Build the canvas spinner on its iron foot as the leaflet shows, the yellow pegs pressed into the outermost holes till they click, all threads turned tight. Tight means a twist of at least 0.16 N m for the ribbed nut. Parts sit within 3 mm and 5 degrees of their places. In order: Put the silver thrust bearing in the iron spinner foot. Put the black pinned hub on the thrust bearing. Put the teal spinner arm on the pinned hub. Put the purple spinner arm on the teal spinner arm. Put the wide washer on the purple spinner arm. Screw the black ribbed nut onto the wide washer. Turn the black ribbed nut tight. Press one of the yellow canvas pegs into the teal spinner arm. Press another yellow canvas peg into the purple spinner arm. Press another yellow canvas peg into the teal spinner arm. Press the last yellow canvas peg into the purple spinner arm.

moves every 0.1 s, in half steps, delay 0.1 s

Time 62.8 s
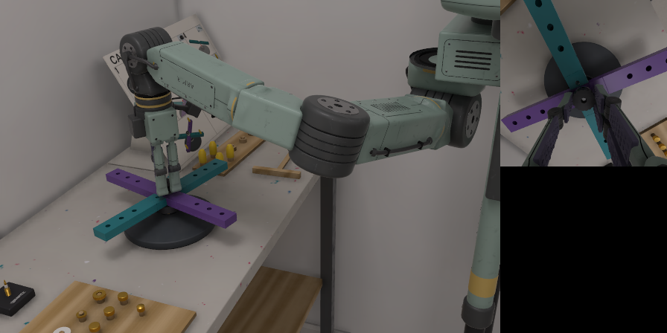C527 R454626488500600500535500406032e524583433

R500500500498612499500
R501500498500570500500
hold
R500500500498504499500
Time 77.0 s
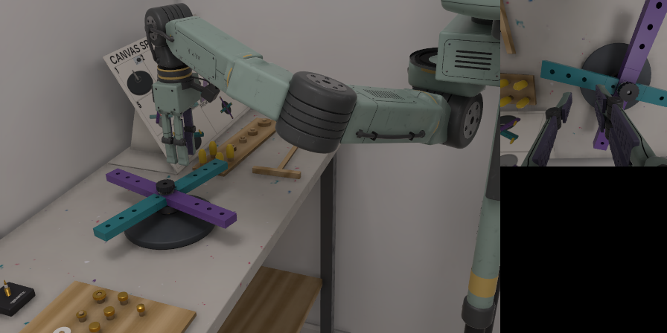C527 R464621511500600500458500409036e517577442

R538522586500504500500
R539522584502504501500
R538522586503504499500
R530522571501504498500
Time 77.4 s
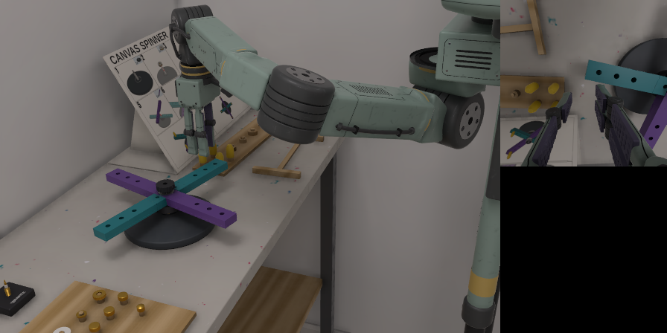C527 R471626528499600500455499411036e512577448

R523524554
R514518531502502501500
R505508512
hold
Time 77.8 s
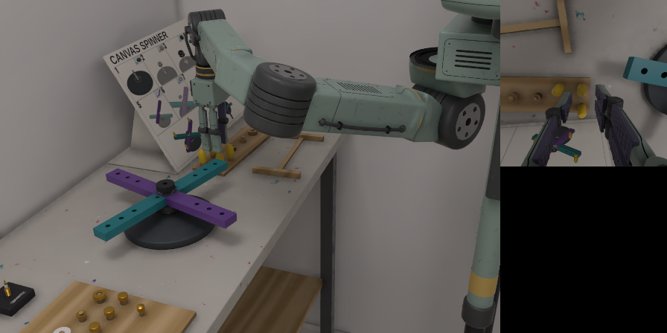C527 R476630540500600500453500412036e508578456

R500500500
hold
R500512500
R500532500
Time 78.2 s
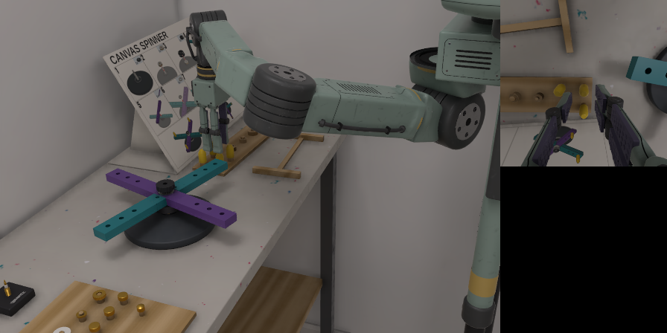C527 R476631540500600500453500412036e507578455

R500544500498500499491
R500544500
R500532500
hold
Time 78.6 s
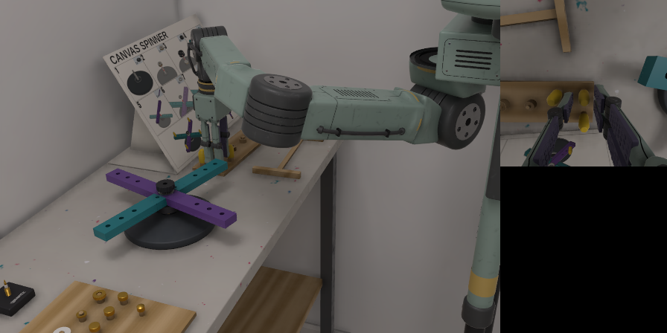C527 R476640540500600500453500412029e506582455

hold
R500500500502500501486
R500500500
hold
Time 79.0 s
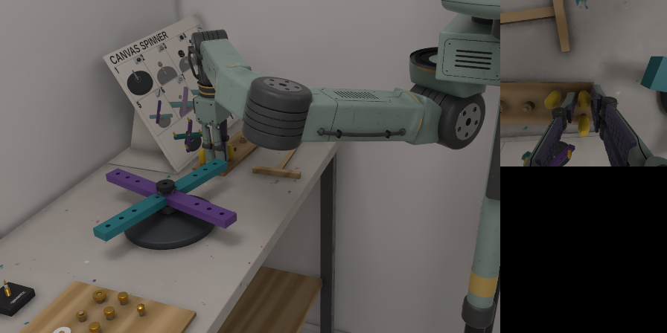C527 R476641540500600500453500412017e506583455

hold
hold
R500500500500500500496
R500498500500500500490
R500490500
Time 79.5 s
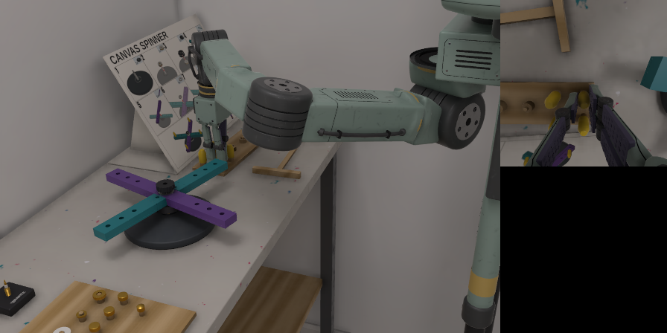C527 R476640540500600500453500412016e506583455

R500476500
R499456493
R498442481
R497436456500508500500
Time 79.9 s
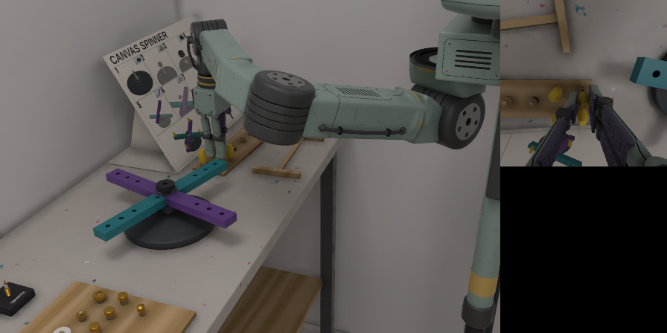C527 R476633539500600500453500412015e507581455

R496438431498514499500
R495452415498516499500
R494466412498516499500
R496488431499516497500
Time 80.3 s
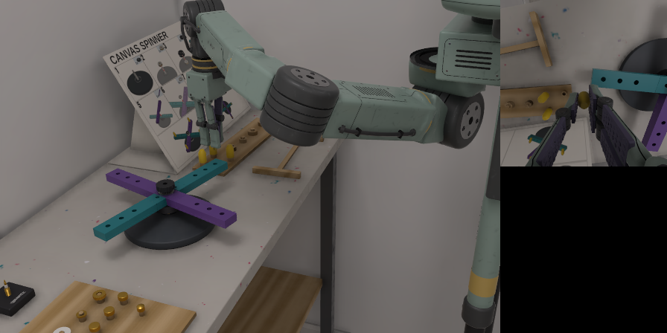C527 R475621521499600500443500418015e517577443

R496506454498512499500e522510469
R498512477500508500500e512504484
R499510493
hold
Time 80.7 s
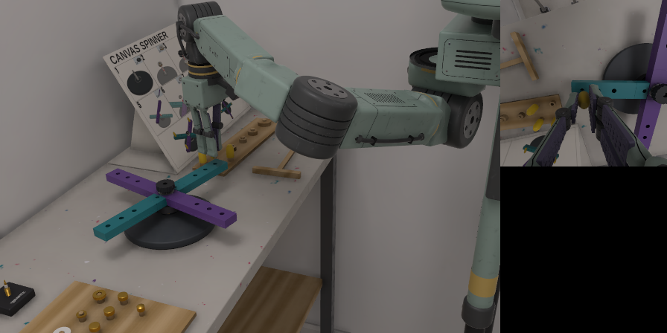C527 R475622515500600500438500421015e520579438

hold
hold
R502510501
R502518501
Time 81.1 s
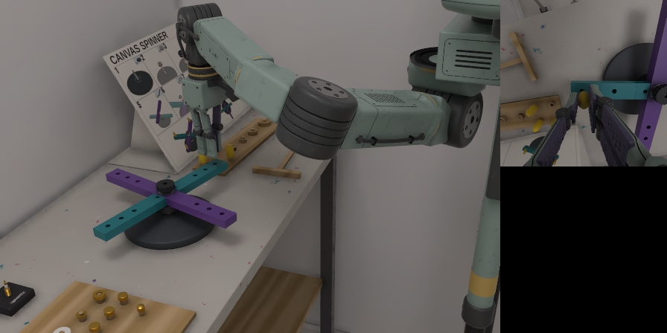C527 R475623515500600500438500421015e520579438

R502520501496500503500
R502516501494500504500
R503510504496500504500
R504506504496500503500
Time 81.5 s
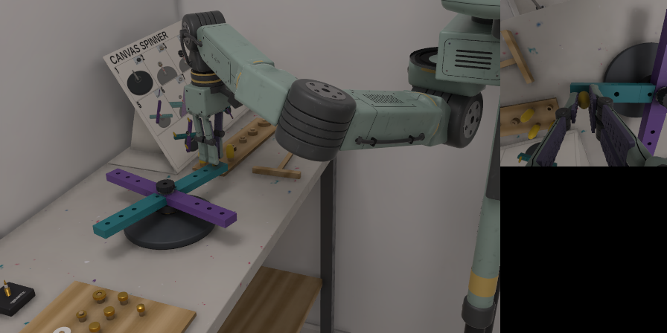C527 R475626515498600498438497421015e519580438

R504504504
R504504504499500502500
R501510503496500503500
R499518502
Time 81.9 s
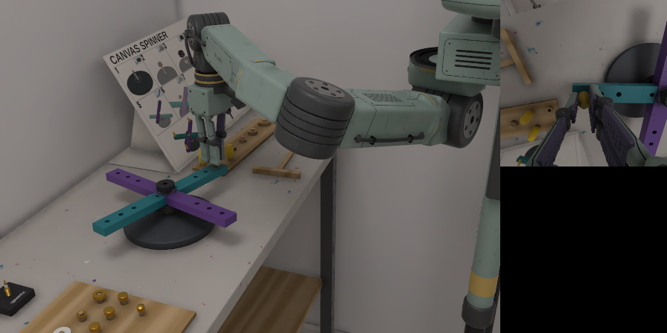C527 R476627516496600496438494421015e519579439

R500526500496500503500
R500528500496500503500
R500524500
hold
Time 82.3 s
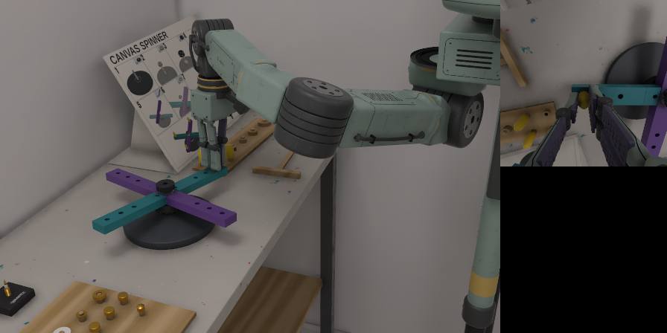C527 R476631516494600493439491422015e518579439

hold
R500502500504500497500
R498492499508500493500
R499486497509500491500
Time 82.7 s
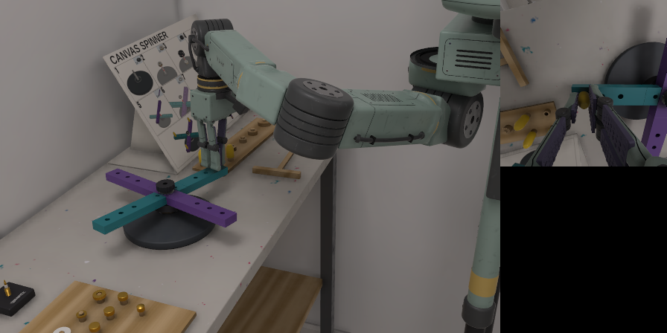C527 R476630516496600496438494421015e519580439

R499486497508500493516
R498490499506500496500
R498496499504500497500
hold
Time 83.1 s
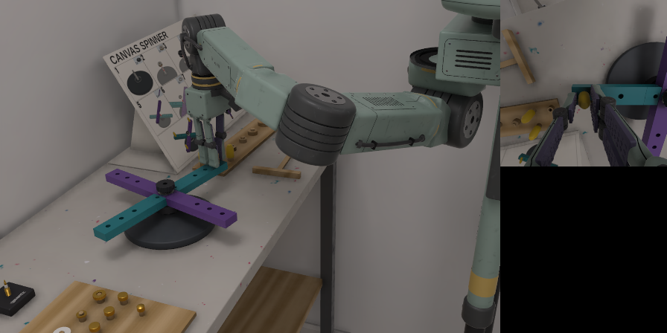C527 R476628516500600500438500421025e519581438

R500500500
hold
R500496500
R500474500
R500450504500498500505
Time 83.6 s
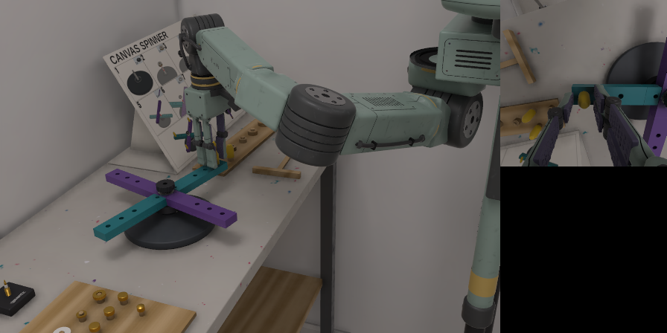C527 R476627516500600500438500421032e519581438

R503446521500486500500
R508458542500470500500
R512488562500454500500
R514516572500444500500
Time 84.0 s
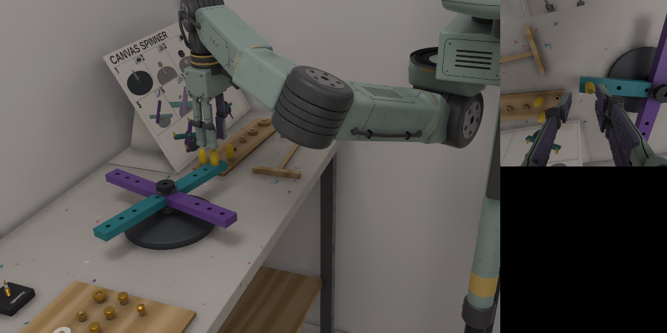C527 R476617520500600500447500415037e518575442

R516532577500440500500e477474551
R515536579500438500500e469494554
R515538579500438500500e461516557
R513538573502442501500e467512553
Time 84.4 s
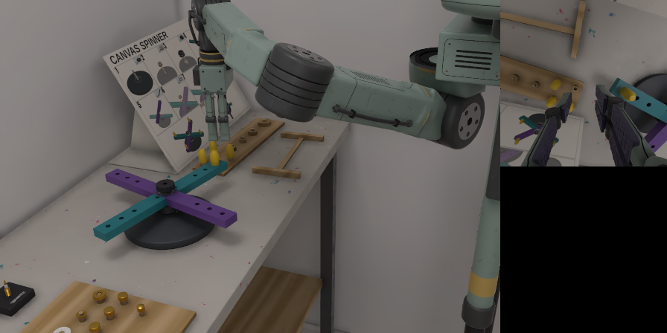C527 R480624539500600499495499400037e510572456

R511534559502448501500
R508528538502462501500
R504516520502478501500
hold
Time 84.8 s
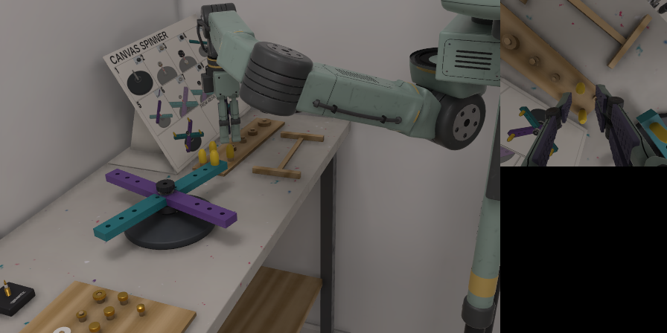C527 R482630549500600500526500403037e506572463

hold
hold
R500524500
R500544500500500500490
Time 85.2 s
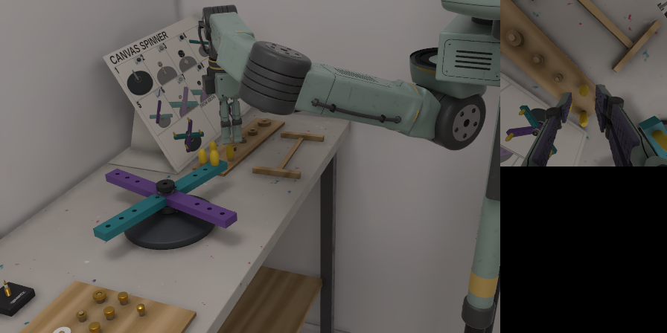C527 R482631550500600500530500404037e506573463

R500548500
R500538500
R500522500
hold
